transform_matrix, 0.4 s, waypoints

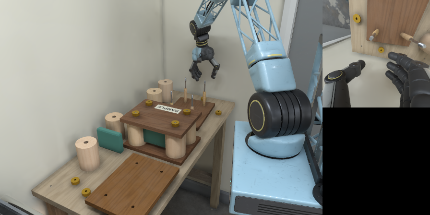R 341 -708 170, -13 -16 -98, 98 -14 -10, 60, tips 0 -43 176, 30 40 178, 0 40 178, -30 40 178. Base. Camera 197 785 754, 23 -85 -47, -97 -25 -3
matrix: 0.121 0.985 -0.126 0.341 0.978 -0.140 -0.155 -0.708 -0.171 -0.104 -0.980 0.170; gripper: 0.060; thumb: 0.000 -0.043 0.176; index: 0.030 0.040 0.178; middle: 0.000 0.040 0.178; ring: -0.030 0.040 0.178
base: 0.000 0.000 0.000

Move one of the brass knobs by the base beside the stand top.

matrix: 0.416 0.909 -0.022 0.349 0.905 -0.417 -0.082 -0.729 -0.084 0.014 -0.996 0.061; gripper: 0.061; thumb: 0.000 -0.044 0.176; index: 0.030 0.042 0.178; middle: 0.000 0.042 0.178; ring: -0.030 0.042 0.178
